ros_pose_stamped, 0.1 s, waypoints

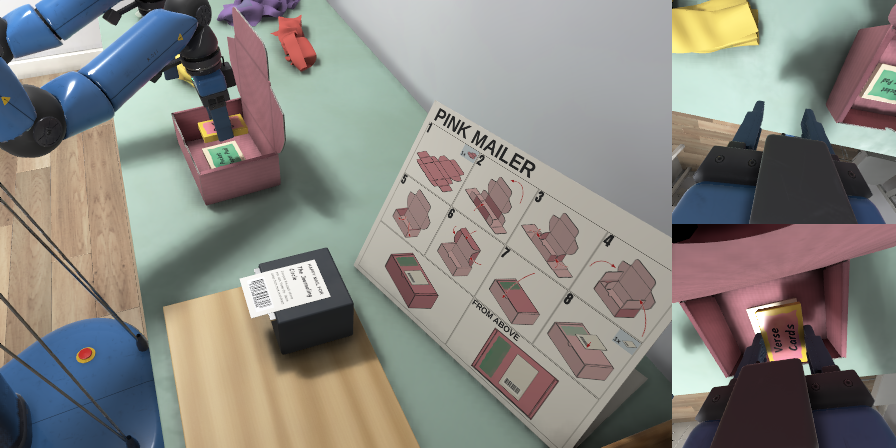R 505 31 104, 10 -1 -99, -4 -100 1, 54. L 461 270 122, 0 0 -100, 0 -100 0, 55. Base. Camera 316 -913 713, 30 67 -68, 91 -42 0
right_pose: {position: {x: 0.5054, y: 0.0306, z: 0.1040}, orientation: {x: 0.999, y: -0.019, z: 0.050, w: 0.006}}
right_gripper: {position: 0.0541}
left_pose: {position: {x: 0.4611, y: 0.2703, z: 0.1219}, orientation: {x: -1.000, y: 0.002, z: 0.001, w: 0.002}}
left_gripper: {position: 0.0547}
base: {forward: 0.0000, left: 0.0000, turn_left: 0.000}

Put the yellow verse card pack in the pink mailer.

right_pose: {position: {x: 0.5059, y: 0.0481, z: 0.1037}, orientation: {x: 0.999, y: -0.002, z: 0.052, w: 0.001}}
right_gripper: {position: 0.0462}
left_pose: {position: {x: 0.4610, y: 0.2705, z: 0.1212}, orientation: {x: -1.000, y: 0.001, z: -0.002, w: 0.002}}
base: {forward: 0.0001, left: -0.0003, turn_left: 0.000}
